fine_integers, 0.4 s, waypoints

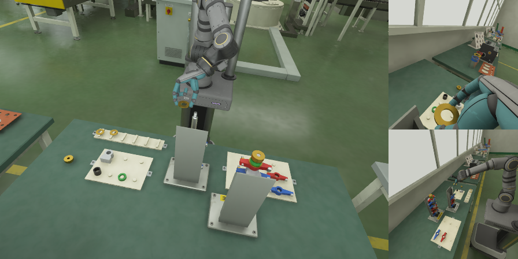R 531 3 334, 47 3 -88, 11 -99 2, 20, tips 13 16 104, 13 61 105, 5 37 57. Base. Camera 1080 92 721, -75 -6 -66, -17 98 10
53068,342,33445,-30363,-1800,-7603,2019,1321,1649,10447,1301,6138,10519,548,3718,5705,0,0,0

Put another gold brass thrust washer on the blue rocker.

54677,4562,33185,-30045,-2815,-7630,517,1322,2066,10382,1342,5728,10457,550,3722,5699,1,6,0
